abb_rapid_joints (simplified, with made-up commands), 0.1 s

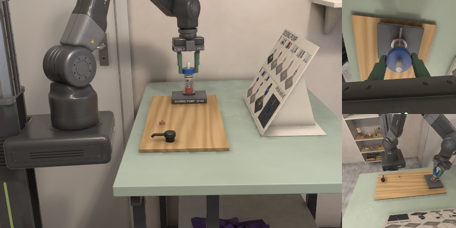R joints -45 36 89 0 55 129, 444 292 128, 0 0 -100, 100 10 0, 49. Torso joints 492. Camera 279 -1280 475, 6 95 -31, 100 -7 -3
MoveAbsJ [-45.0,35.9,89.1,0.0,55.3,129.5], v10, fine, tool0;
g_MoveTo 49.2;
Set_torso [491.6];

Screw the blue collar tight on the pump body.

MoveAbsJ [-45.1,35.9,89.1,0.0,55.2,135.4], v10, fine, tool0;
g_MoveTo 60.2;
